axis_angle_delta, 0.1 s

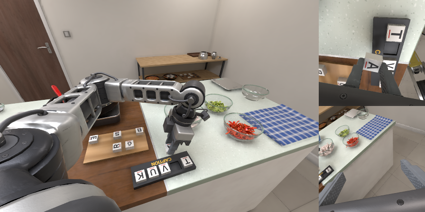R 277 -279 346, 75 33 -57, 38 -92 -4, 110. L 347 234 74, -16 17 -97, -64 -77 -3, 31. Base. Head 43 33. Camera 105 60 431, 62 57 -54, 68 -73 0

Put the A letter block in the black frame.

right position: 0.0 0.0 0.0; rotation: 0.79 -0.30 0.54 0.1
left position: -1.0 -3.3 -1.3; rotation: 0.08 0.35 0.93 10.2; gripper: 2.5
base: 0.0 0.0 0.0
